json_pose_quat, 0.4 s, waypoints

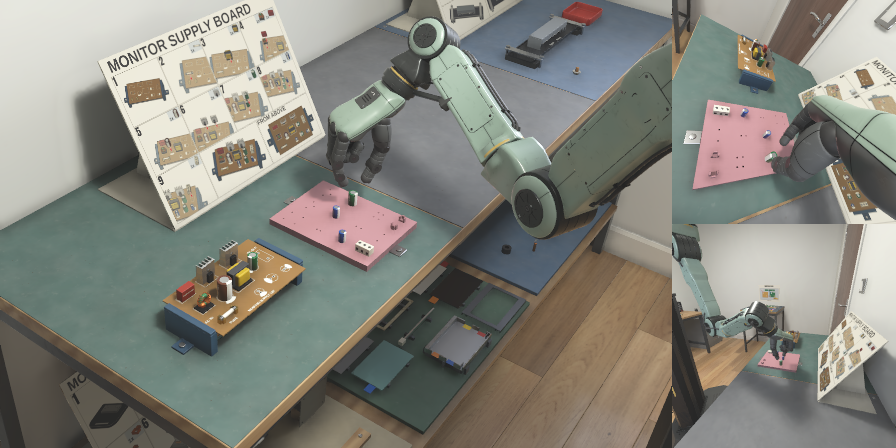R 476 -354 71, 3 1 -100, 92 40 3, 11, tips 19 35 149, 21 78 150, 8 52 89, -13 48 80. Camera 479 887 876, 2 -81 -59, -100 -6 6
{"arm": {"position": [0.476, -0.354, 0.071], "rotation": [0.007, 0.547, 0.837, 0.012], "gripper": 0.011, "thumb": [0.019, 0.035, 0.149], "index": [0.021, 0.078, 0.150], "middle": [0.008, 0.052, 0.089], "ring": [-0.013, 0.048, 0.080]}}

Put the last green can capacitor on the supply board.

{"arm": {"position": [0.477, -0.354, 0.042], "rotation": [0.007, 0.548, 0.836, 0.011], "thumb": [0.020, 0.036, 0.149], "ring": [-0.013, 0.049, 0.079]}}
